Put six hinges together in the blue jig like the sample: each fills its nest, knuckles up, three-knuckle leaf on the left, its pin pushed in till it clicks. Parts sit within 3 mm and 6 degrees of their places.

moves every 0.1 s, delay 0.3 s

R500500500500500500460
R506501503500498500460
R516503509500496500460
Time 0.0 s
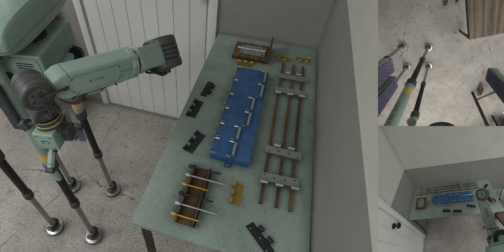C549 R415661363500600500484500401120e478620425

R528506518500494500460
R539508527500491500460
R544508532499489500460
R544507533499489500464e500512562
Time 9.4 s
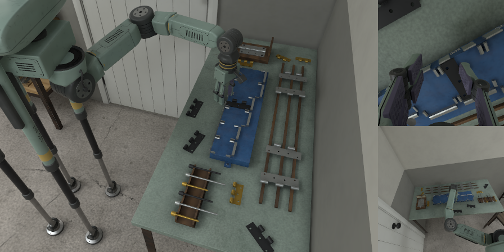C549 R528696464502600501584498555054e451643512

R460504501500542504500
R462508501500541504500
R472512501500533504500
R484512501500523503500
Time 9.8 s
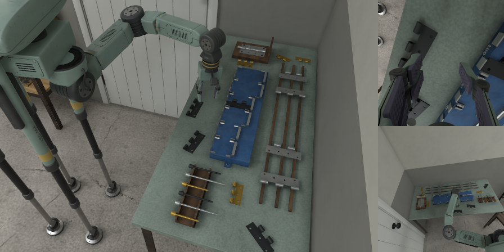C549 R514696465498600500600502505054e444645517

R494509500500512502500
hold
hold
R500500500500500500500
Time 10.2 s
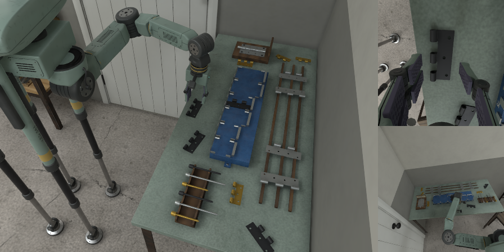C549 R503701465494600502592506462054e437649521

R500502500
R499510500
R499518500
R500522500
R500519500
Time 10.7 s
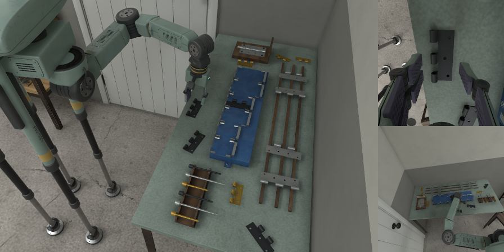C549 R503701465494600502592506462054e437650521

R500513500
R500508500501500500480
hold
R500502499
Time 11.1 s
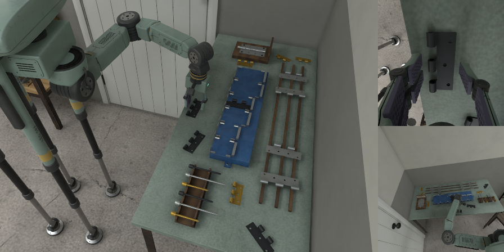C549 R503710465494600502592506462054e437654521

hold
hold
R499491500
R501480500500498500490
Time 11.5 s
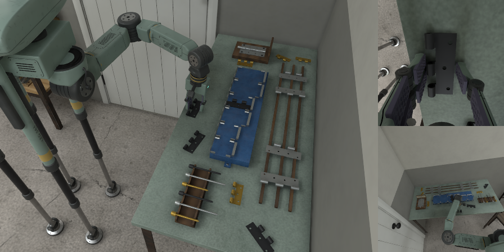C549 R503711465494600503592506462041e438654521

R508470501500485500500
R516467502500471500500
R528474503500462500500
R540483505500458500500
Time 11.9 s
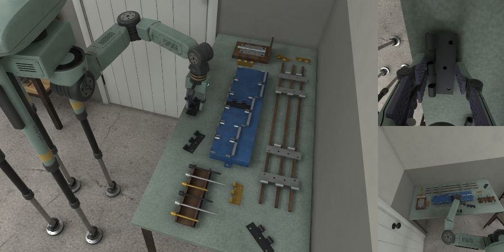C549 R504705465494600503594506465041e438650521

R545493505500459500500
R547498505500459499500
R546500505501459498500
R548500506501457498500
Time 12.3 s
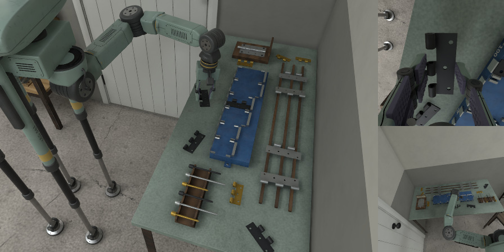C549 R517696467493600498598508521041e447644514

R547502506501458499500
R544504506501460499500
R534507504501468499500
R522509503501478499500
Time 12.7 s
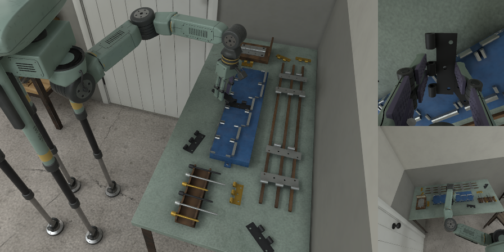C549 R535696469494600495573507568041e456643508

R510507502501489499500
R504503501500496499500
hold
hold
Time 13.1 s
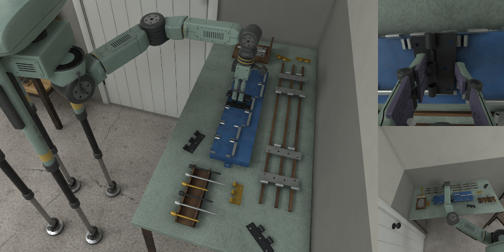C549 R550699470497600494532507595041e465644499

R499502500500500500500
R500504499
R500505499
R501504500
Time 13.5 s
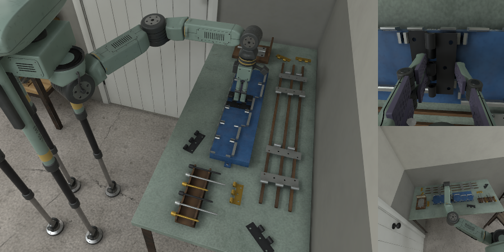C549 R550699471498600494531506595041e465645499

R500505500
R500506500
R500506500
R500504500
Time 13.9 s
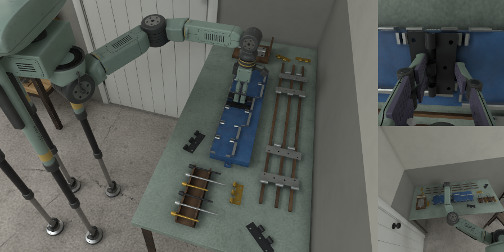C549 R550701470498600494530506595041e465645499

R500502500
R500502500500500499510
R500501500500500500506
R500501500500500500500
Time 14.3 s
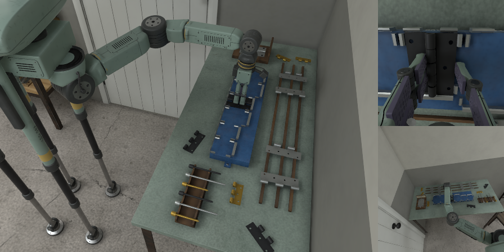C549 R550703470498600494530506595041e465646500

hold
hold
hold
R500492500
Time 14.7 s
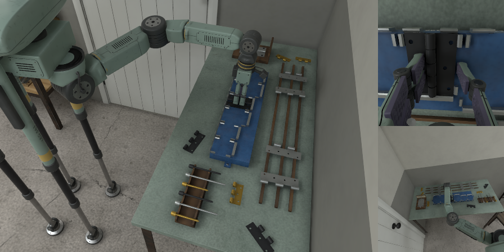C549 R550703470498600494530506595047e465647500

R500483501
R497471504500504500500
R494466509500507500500
R487468520500509500500
R481477530500510500500
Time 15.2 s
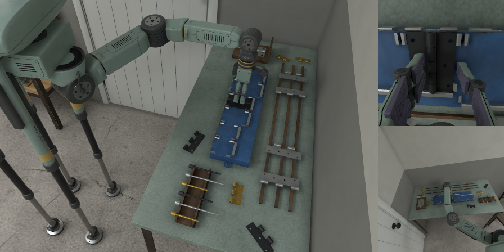C549 R550700470498600494530506595047e465645500

R477487538500510500500e477499522
R476495539500510501500e475503522
R475500540500510501500
R475501539500510501500
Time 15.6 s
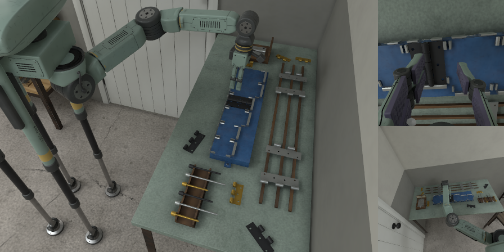C549 R544687480498600494544506590047e457639506

R475500540500510500500
R476500538499509500500
R481500530500507501500
R487500521500505501500
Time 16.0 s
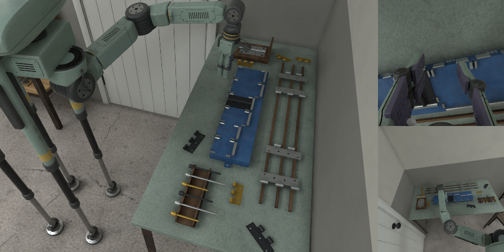C549 R535686495497600495555506583047e448640513

R493500511
R498500503500501500500
hold
hold
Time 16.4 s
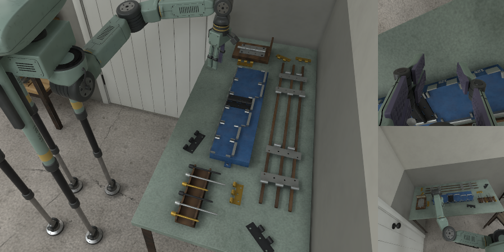C549 R526686508496600495564506577047e440641518

hold
B504503500
B511508500
B520515500
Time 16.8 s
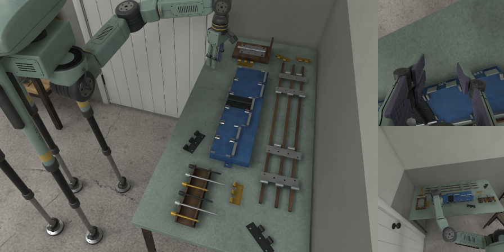C549 R526686509496600495565507576047e439641518

R501502501 B529520500
B536525500
B542530500
B546534499
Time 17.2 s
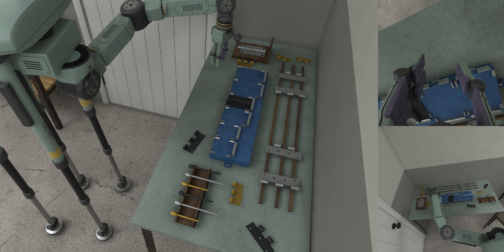C549 R534686513496600495565506576047e447641523

B551537499
B555540500
B557541500
B557541500
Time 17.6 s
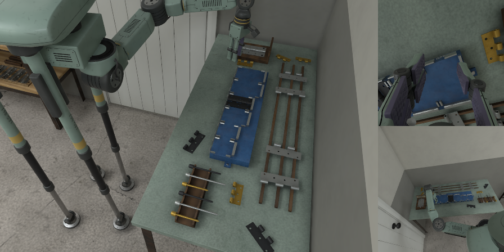C549 R552686522496600495565506576047e462641530

B556540499
B555539499
B551537500
B547535500
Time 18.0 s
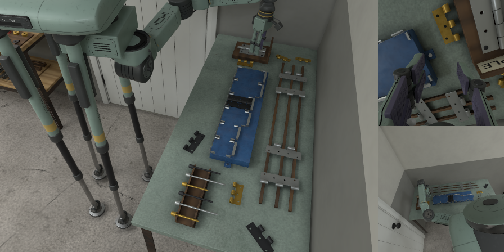C549 R579686536496600495565507576047e489641543

B542530500
B536526500
B530521500
B521515500
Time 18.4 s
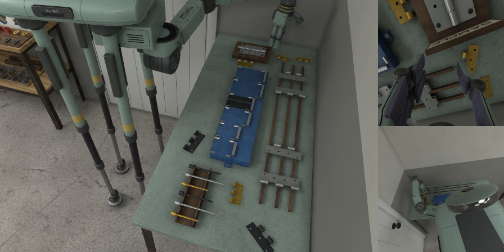C549 R604686548496600495565507576047e518641558

B513509500
hold
hold
R499501500 B500500500
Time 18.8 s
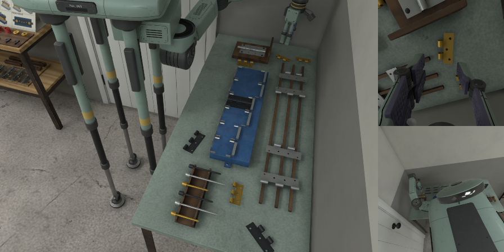C549 R615686553496600495565507576047e527641562

R497509501
R495519502
R495521502
R497520501
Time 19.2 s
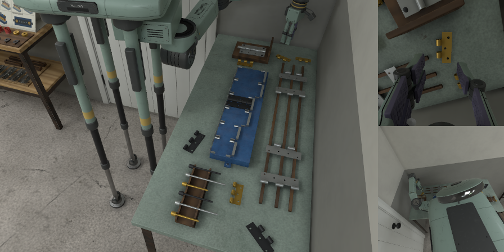C549 R615688554496600495565506576047e528641564

R500521500
R500523500
R500515500
R500505500
